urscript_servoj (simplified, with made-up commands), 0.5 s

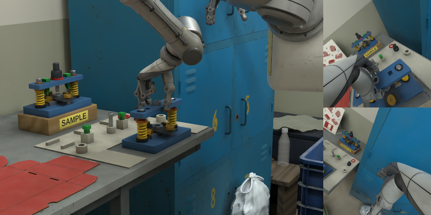R joints -30 74 70 131 -89 103 -141, 288 -456 312, -11 12 -99, 94 -31 -14, 104, tips 9 -10 133, 25 112 135, 7 113 135, -11 113 131. L joints 106 22 -116 133 37 -68 134, 436 -97 100, -3 -1 -100, -94 33 2, 42, tips 14 -21 134, 27 -79 136, 7 -80 136, -11 -47 60. Torso joints 707. Camera 89 1317 466, 22 -94 -25, -97 -23 -1
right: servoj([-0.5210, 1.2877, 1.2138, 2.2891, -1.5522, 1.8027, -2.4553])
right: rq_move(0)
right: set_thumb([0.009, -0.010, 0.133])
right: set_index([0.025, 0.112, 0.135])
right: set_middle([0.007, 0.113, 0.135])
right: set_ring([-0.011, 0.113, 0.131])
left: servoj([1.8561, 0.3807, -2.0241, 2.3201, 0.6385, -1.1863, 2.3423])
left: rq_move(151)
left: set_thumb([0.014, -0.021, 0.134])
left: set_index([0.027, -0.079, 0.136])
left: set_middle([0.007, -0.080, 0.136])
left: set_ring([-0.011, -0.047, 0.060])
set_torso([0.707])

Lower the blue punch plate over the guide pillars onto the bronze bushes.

right: servoj([-0.5213, 1.2863, 1.2149, 2.2903, -1.5522, 1.8032, -2.4555])
left: servoj([1.8376, 0.3713, -2.0315, 2.3118, 0.6220, -1.1943, 2.3455])
left: rq_move(188)
left: set_thumb([0.015, -0.050, 0.126])
left: set_index([0.024, -0.064, 0.132])
left: set_middle([0.007, -0.065, 0.131])
